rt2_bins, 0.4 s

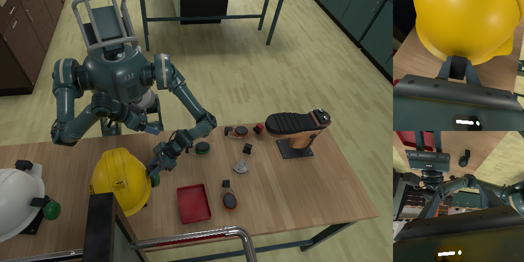R 396 138 355, -15 64 -75, -88 -43 -19, 92. L 487 120 175, 15 -68 -72, -98 -20 -1, 32. Base. Camera 1004 187 1087, -60 13 -79, 16 99 4

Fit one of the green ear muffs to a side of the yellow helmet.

0 128 128 128 128 128 128 41 128 128 138 130 129 128 255 128 128 128
